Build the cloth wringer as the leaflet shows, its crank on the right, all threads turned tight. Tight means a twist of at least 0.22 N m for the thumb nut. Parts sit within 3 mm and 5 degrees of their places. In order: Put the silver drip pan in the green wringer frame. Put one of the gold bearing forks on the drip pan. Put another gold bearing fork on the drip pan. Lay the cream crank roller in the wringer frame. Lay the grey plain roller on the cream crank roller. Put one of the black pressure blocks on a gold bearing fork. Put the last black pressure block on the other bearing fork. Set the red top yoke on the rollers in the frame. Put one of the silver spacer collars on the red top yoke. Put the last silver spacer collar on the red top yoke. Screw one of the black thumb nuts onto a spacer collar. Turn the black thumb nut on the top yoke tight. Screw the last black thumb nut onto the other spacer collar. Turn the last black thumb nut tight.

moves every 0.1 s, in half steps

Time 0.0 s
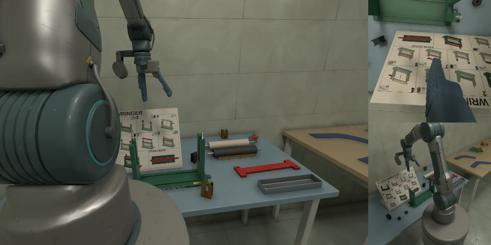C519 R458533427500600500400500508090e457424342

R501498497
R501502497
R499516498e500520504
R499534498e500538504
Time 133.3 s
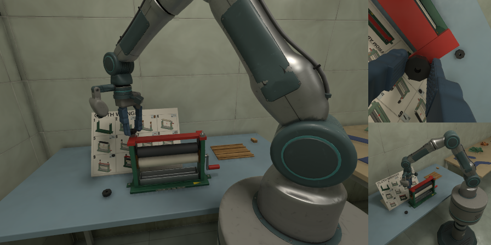C519 R442561405501600500423501436030e512451358

R492498511503618501500
R495498512503618501500
R498498513503618501500
R500498513503616501500
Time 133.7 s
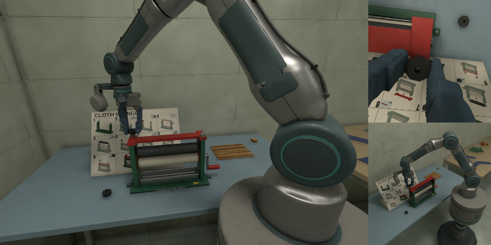C519 R441561408500600500401500514030e511453360

R505498513502616499500
R507498512502618499500
R510498510502618499500
R512498510502618499500
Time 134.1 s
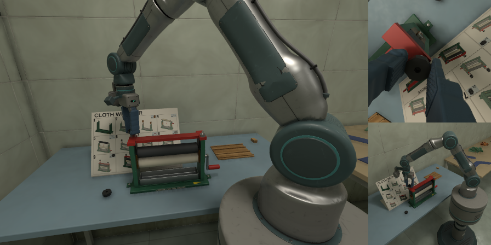C519 R443561410500600500436500577030e511453361

R514498506502618499500
R515498503502618499500
R515498499502612499500
R512498498502588499500
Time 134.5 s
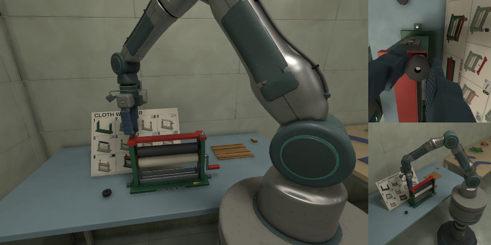C519 R446561411500600500521500598030e513452361

R508498498502560499500
R504498498502530499500
R502498499502512499500
hold
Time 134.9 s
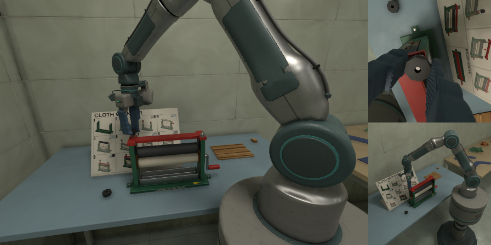C519 R447561411500600500540500592030e514451361

hold
R500498500502498499512
hold
hold
R501498497
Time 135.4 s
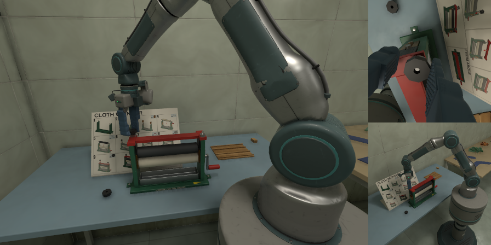C519 R446561411500600501540499592042e513452361

R503496496500496500500
R501496502500476500500
R498496505500448500500
R491498505500416500500
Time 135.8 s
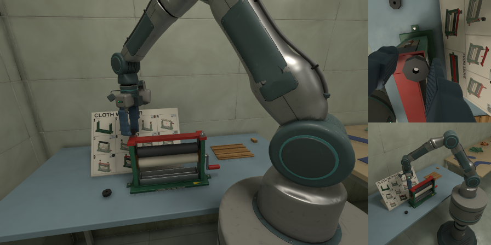C519 R446561411500600501529499596042e513452361

R484498500500394500500
R481498494500382500500
R483496489500380500500
R487498484500380500500
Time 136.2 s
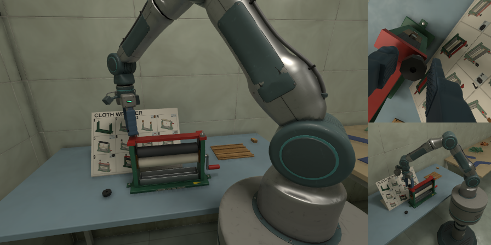C519 R442561411501600501446500584042e511453362

R488498482500382500500
R491498480500382500500
R498496479498380501500
R501496477498380501500
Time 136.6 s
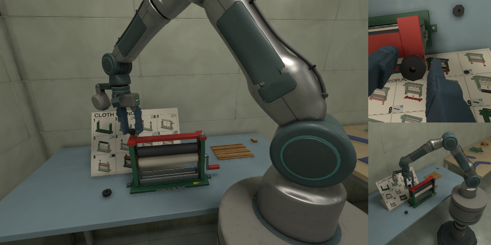C519 R440561408501600501401500516042e510453360

R506496477500380500500
R508498477500382500500
R513496482500382500500
R517498484499382498500
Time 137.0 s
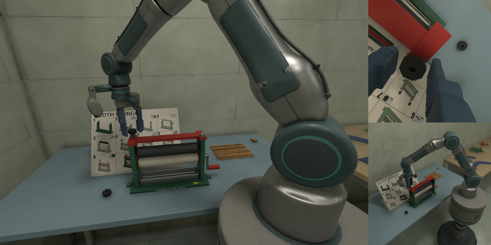C519 R441561404500600501423501436042e512451358

R520496487499380498500
R522498490499380498500
R522496495498380501500
R522498499498382501500
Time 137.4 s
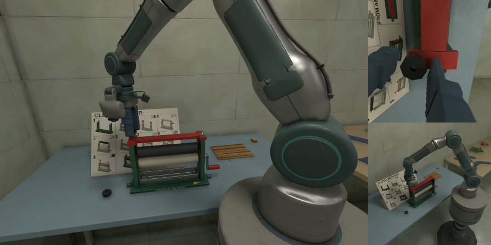C519 R445561402500600501487501401042e514450356

R522498504500382500500
R520496508502380499500
R517496511501380497500
R515496515499380498500
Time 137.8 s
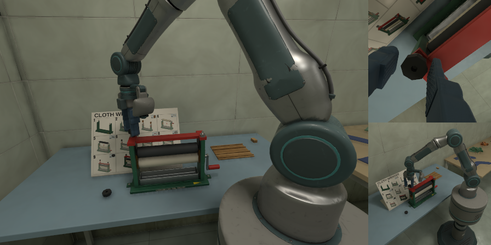C519 R449561403500600501566501425042e516449357

R511498517499380498500
R507498517500382500500
R502498517500386500500
R495496512500410500500
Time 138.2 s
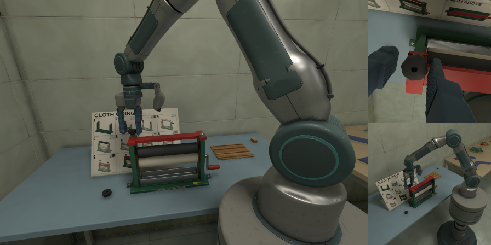C519 R450561407500600500600500500042e516449359

R492496506501440502482
R496498500503470501500
R501498497
hold
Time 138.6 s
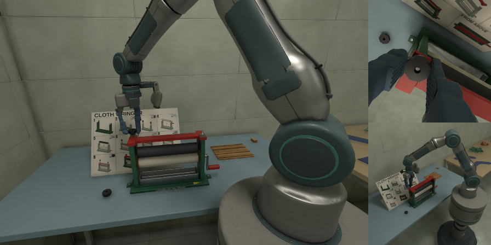C519 R449561409500600501593499537031e515450359

R503498496500506500500
R502498492500536500492
R505498488500570500500
R503498485500596500500
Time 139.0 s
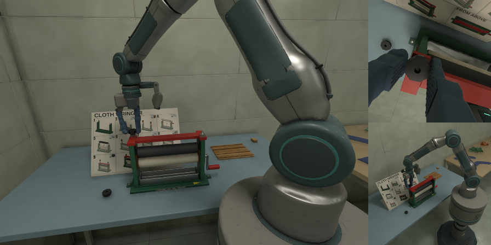C519 R449561408501600501598499521030e515450359

R501498481500610500500
R497498481501616502500
R495498482501618502500
R492498484501616502500
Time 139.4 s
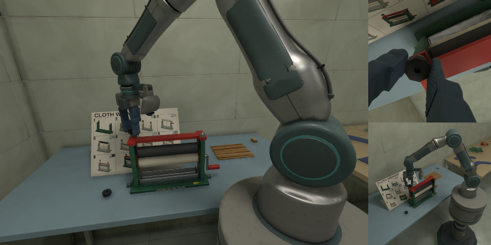C519 R448561405501600501578500438030e515449357

R488498486501616502500
R487498489501618502500
R485498492501618502500
R484498495501616502500
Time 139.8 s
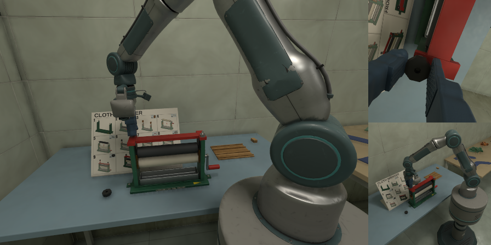C519 R446561403501600500516500401030e514450357

R484498500502616504500
R486498503504618503500
R487498505503618501500
R489498508501616502500
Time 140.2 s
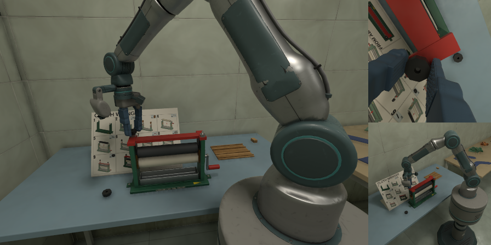C519 R443561404501600500438501422030e512451358

R490498512501616502500
R493498513503618501500
R496498514503618501500
R500498513503618501500
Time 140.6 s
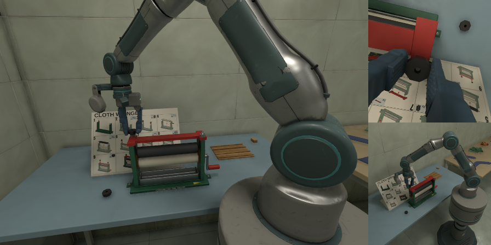C519 R441561407501600500400501494030e511453360

R503498514503618501500
R508498514503618501500
R511498512503618501500
R514498509502618499500
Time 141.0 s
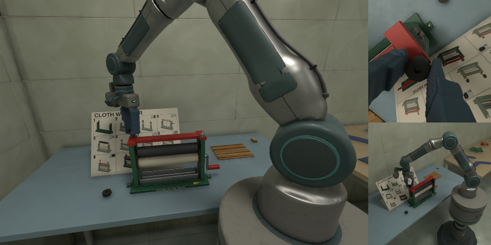C519 R443561410500600500436500577030e511453361

R514498506502616499500
R515498503502616499500
R516498500502612499500
R514498497502590499500
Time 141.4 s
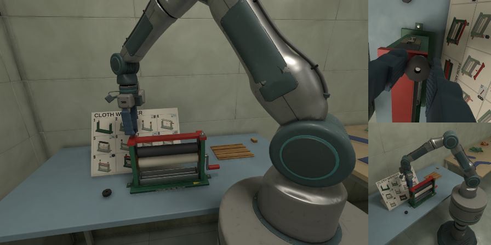C519 R445561411500600500513500599030e513452361

R510498497502560499500
R505498497502530499500
R504498498
hold
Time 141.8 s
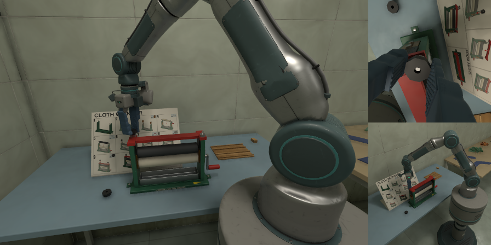C519 R446561411500600500540500592030e514451361

hold
R502498499502500499512
hold
hold
hold
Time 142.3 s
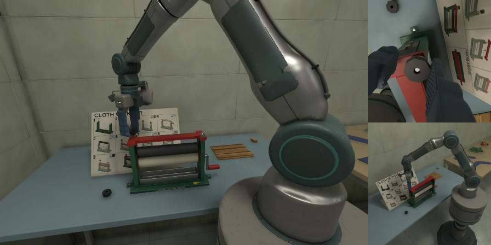C519 R446561411500600501540499592042e513452361

R502496499500486500500
R500496504500462500500
R494498506500432500500
R486498503500404500500
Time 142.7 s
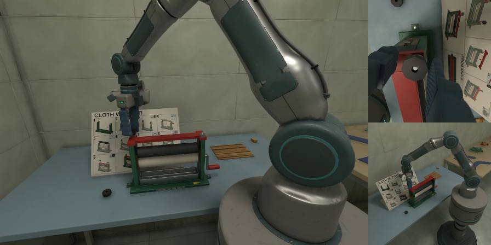C519 R446561412500600501515499599042e513452362

R482498496500388500500
R482496492500382500500
R484498486500380500500
R486498482500380500500
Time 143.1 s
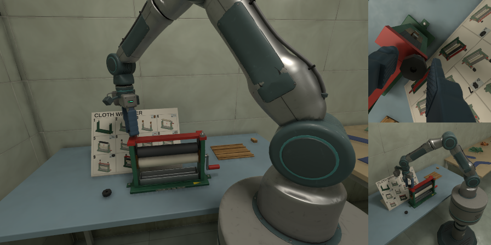C519 R442561411501600501438500579042e510454362

R491498480500380500500
R496496480500380500500
R499496478498382501500
R501496477498382501500
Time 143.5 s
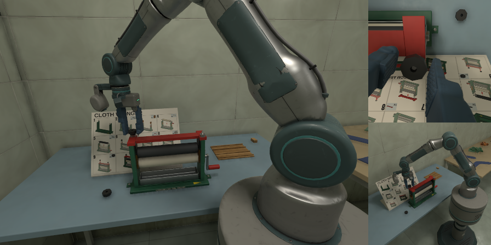C519 R440561408501600501401500515042e510453360

R507498478500380500500
R512498480500380500500
R516496483500382500500
R519496485499382498500
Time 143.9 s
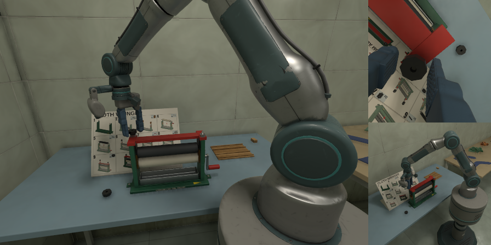C519 R442561403500600501430501428042e512451358

R520498487499380498500
R520498491499380498500
R521496498500380500500
R524496503500382500500
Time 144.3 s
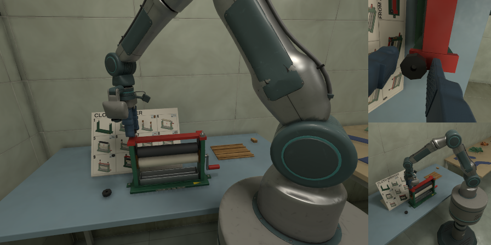C519 R446561402500600501508501400042e514449356

R523496506499382498500
R519498510499380498500
R516498512499380498500
R513498516500382500500
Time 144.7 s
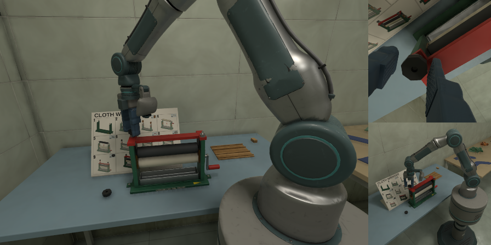C519 R449561404500600500580500441042e516449357

R508496516500382500500
R505496518500380500500
R499498514500396500500
R493498508502424499500
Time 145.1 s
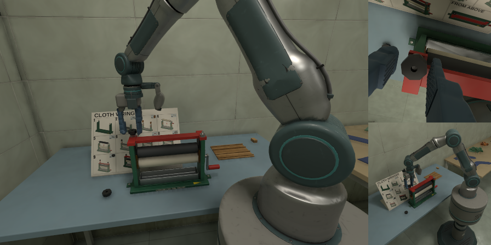C519 R450561408500600500599500510042e516450359

R492498502502456499482
hold
R500498500501496502500
hold
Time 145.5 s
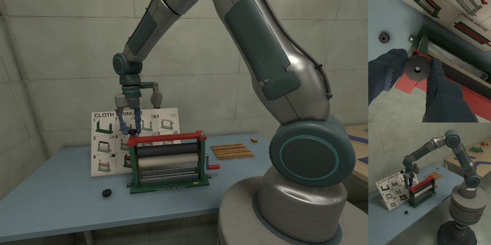C519 R449561409501600501593499537031e515450359

hold
hold
R503496496500520500492
R502498492501554502500
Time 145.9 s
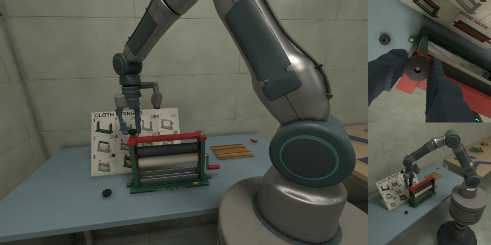C519 R449561409501600501594499533030e515450359

R504498486501586502500
R503498485501606502500
R500498482500614500500
R496498484501618502500
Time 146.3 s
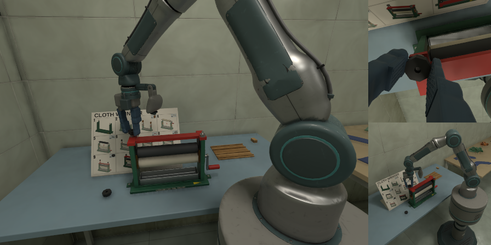C519 R449561406501600501594500465030e516449358

R494498485501618502500
R491498487501618502500
R490498490501616502500
R488498490501616502500
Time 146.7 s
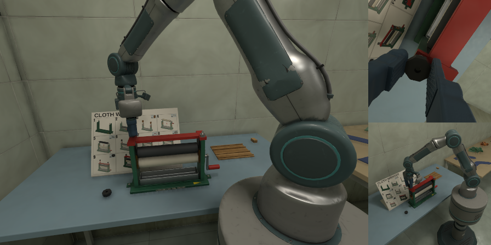C519 R446561403501600501527500404030e514450357

R486498494501618502500
R487498498501618502500
R487498500501618502500
R488498504503618501500
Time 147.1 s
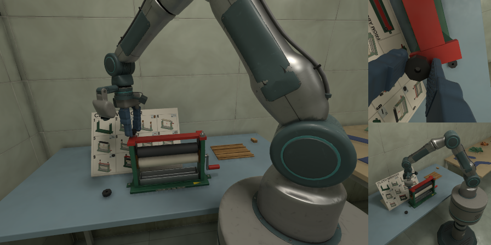C519 R443561404501600500446500416030e513451358

R489498506503618501500
R491498509503616501500
R494498510503616501500
R497498511503618501500
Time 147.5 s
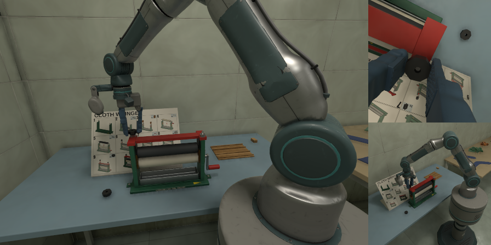C519 R441561406500600500401500483030e511452359

R499498512503618501500
R502498512502618499500
R507498512502618499500
R508498511502618499500
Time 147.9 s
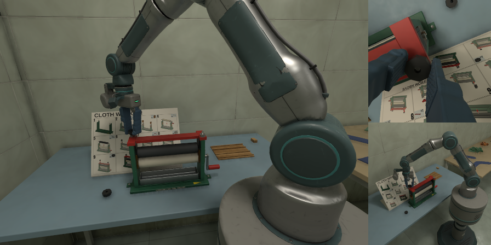C519 R442561409500600500421500562030e511453361

R511498508502618499500
R513498507502618499500
R515498503502618499500
R516498500502618499500
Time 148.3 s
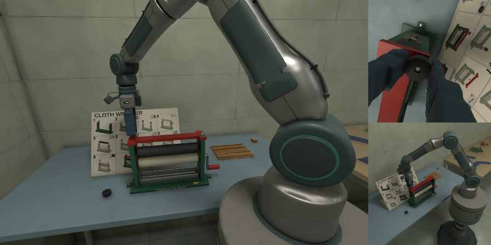C519 R444561411500600500483500599030e512452361

R514498497502602499500
R510498497502574499500
R505498497502544499500
hold
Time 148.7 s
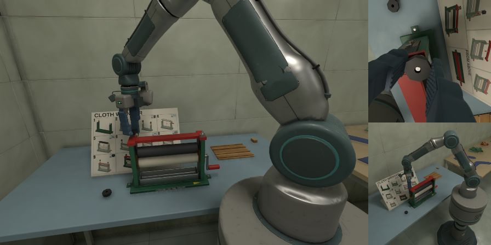C519 R447561411500600500539500592030e513452361

hold
hold
R500496500502500499512
hold
R501498497
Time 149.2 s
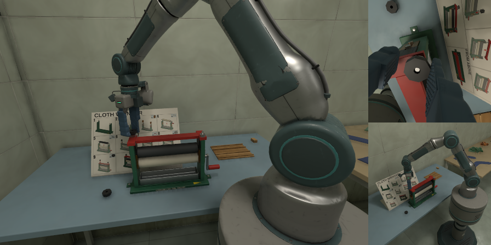C519 R446561411500600501540499592042e513452361

hold
R502498499500486500500
R498498505500460500500
R492498506500428500500
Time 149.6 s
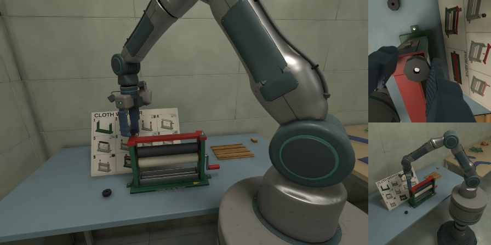C519 R446561411500600501534499594042e513452361

R486496503500400500500
R484496495500384500500
R484496491500378500500
R484498486500376500500
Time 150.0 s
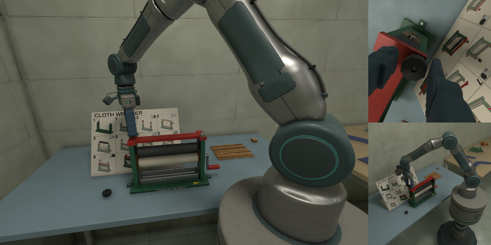C519 R443561411500600501454499589042e511453362

R486498482500376500500
R491498480500376500500
R495496478498376501500
R501496477498376501500
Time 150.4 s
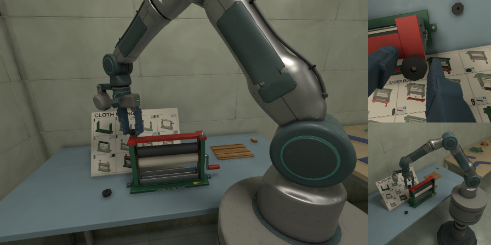C519 R440562409500600501405500531042e510453360

R503498476500378500500
R508498477500378500500
R512496480499376498500
R518496483499376498500
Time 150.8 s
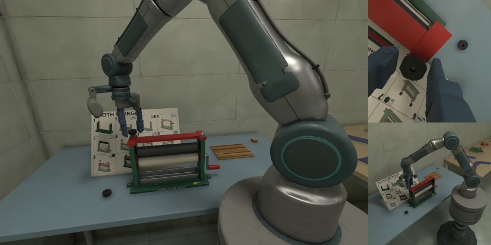C519 R441562404500600501422501437042e511452358

R520498487500376500500
R522498490500378500500
R522496495499378498500
R521496500499392498500
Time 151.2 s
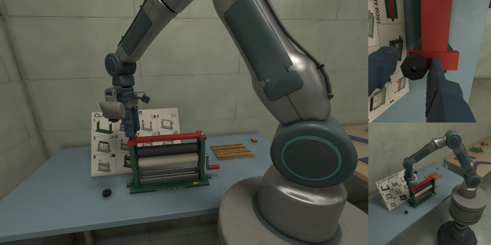C519 R445561402500600501498501400042e514450357

R513498507499422498500
R508498507500454500482
hold
R502496499500496500500
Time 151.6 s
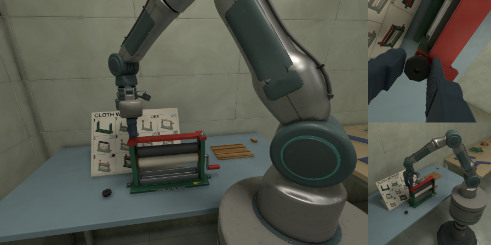C519 R447562404500600501537501407033e515449357

hold
R500496496500520500500
R495496496500556500492
R490496494500588500500
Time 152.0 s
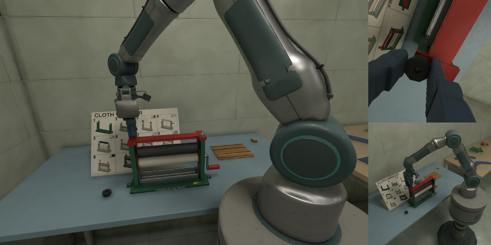C519 R446562403500600500521500402030e514450357

R487496498502608499500
R487496500503618501500
R486498503503622501500
R488496507501622502500
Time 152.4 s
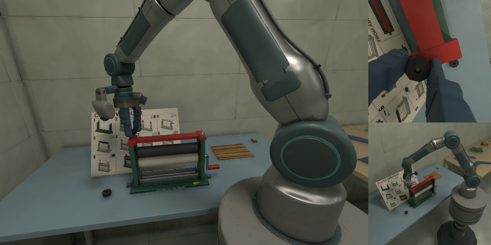C519 R444562404501600500453501412030e512451358

R489496508501622502500
R492496511503622501500
R496496514503622501500
R499496514503622501500
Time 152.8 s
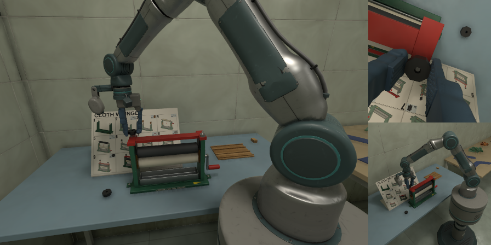C519 R441562407500600500400500490030e511453360

R503496514503622501500
R505496513503622501500
R508496511502624499500
R510496510502616499500
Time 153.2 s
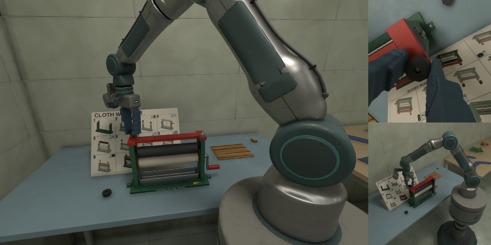C519 R442562410500600500428500570030e511453361

R510496506502604499500
R511496503502588499500
R510496502502576499500
R509496500502568499500
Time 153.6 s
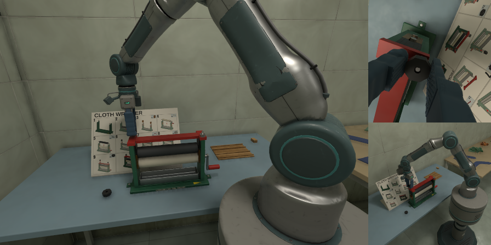C519 R444562411500600500478500598030e512453361

R509496500502566499500
R508496498502554499500
R505496497500530500500
R505496497500512500500
